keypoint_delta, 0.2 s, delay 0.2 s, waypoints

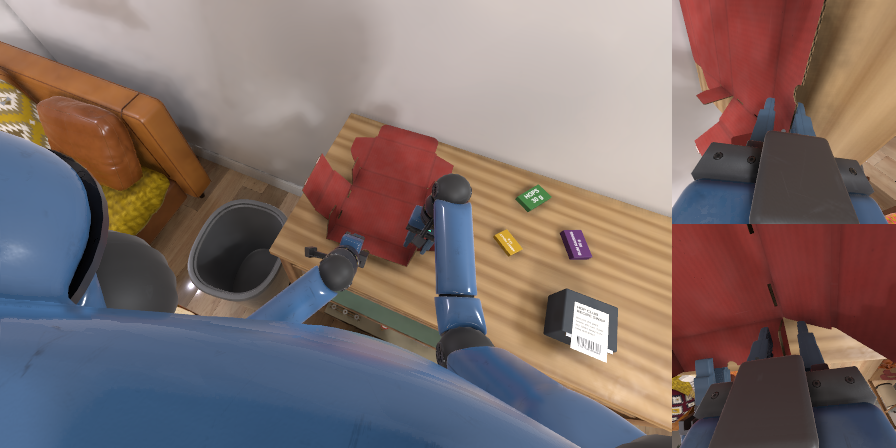R 215 769 331, -13 98 -12, 90 6 -43, 36. L 54 783 340, 24 75 62, -28 66 -69, 26. Base. Camera 825, 0 89 46, 100 0 0

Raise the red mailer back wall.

R500490499488499508514500496 L500499500507482519492517483 B500499500
